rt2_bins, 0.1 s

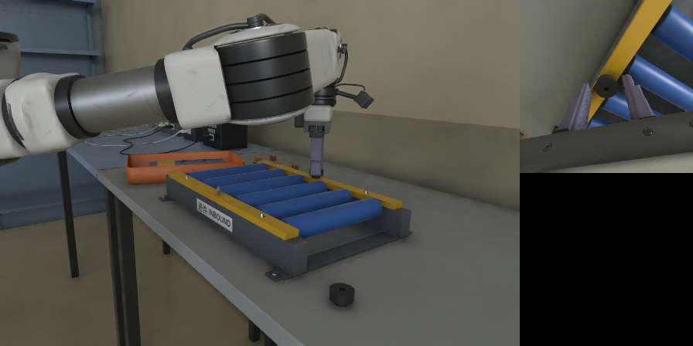R 781 40 879, 0 -1 -100, -63 -77 1, 41. Base. Camera 342 -560 1043, 45 86 -24, 89 -46 2

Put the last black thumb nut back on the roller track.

0 126 125 134 128 128 132 161 128 128 128
